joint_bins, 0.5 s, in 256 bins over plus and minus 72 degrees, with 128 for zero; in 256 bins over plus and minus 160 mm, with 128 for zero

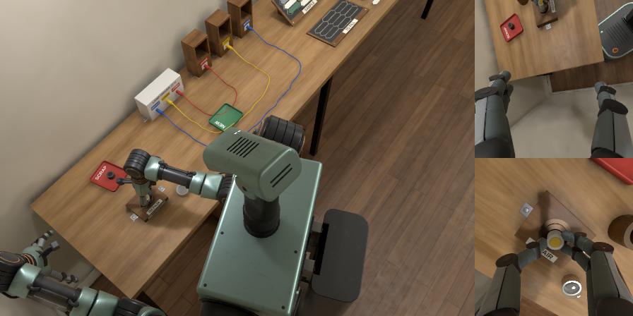R joints 16 -2 84 1 -93 70, 537 -216 52, 12 5 -99, 35 -94 0, 19, tips 0 -18 146, 12 20 147, -12 18 147. L joints 43 -5 74 24 -112 -26, 615 99 252, 3 -43 -90, -77 57 -30, 126, tips 0 75 145, 12 -74 147, -12 -74 147. Torso joints 867. Base. Camera -25 295 1368, 19 -49 -85, -96 -28 -5

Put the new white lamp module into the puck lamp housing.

136 126 115 122 122 128 9 128 128 128 128 128 128 128 128 128 128 128 128 128 128 128 255 128 128 128 128 128 128 128 128 128 128 128 128 128
